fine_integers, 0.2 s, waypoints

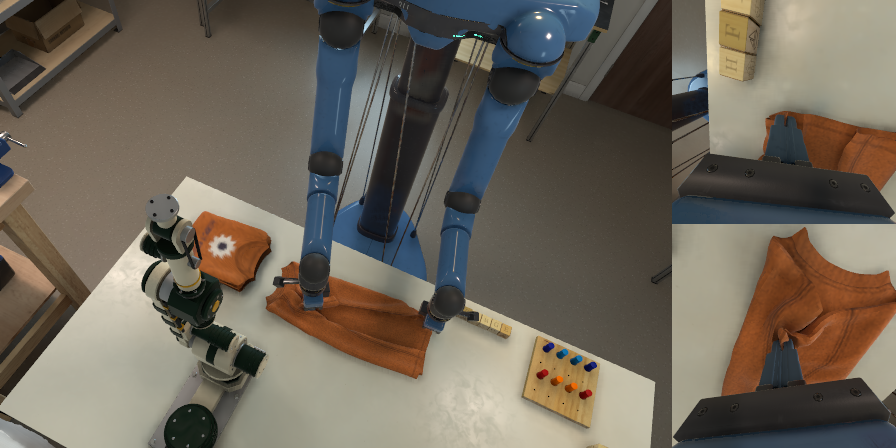R 562 -69 818, 0 0 -100, -88 -48 0, 3. L 468 262 809, -17 0 -98, 98 0 -17, 3. Base. Camera 1089 83 2103, -53 -12 -84, -36 93 9
56204,-6913,81832,-27030,16004,-23,320,46751,26212,80857,-21260,-21347,1877,335,0,0,0

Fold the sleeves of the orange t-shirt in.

56281,-6900,81766,-27071,15945,-15,185,46793,26220,80829,-21255,-21341,1885,127,21,1,2
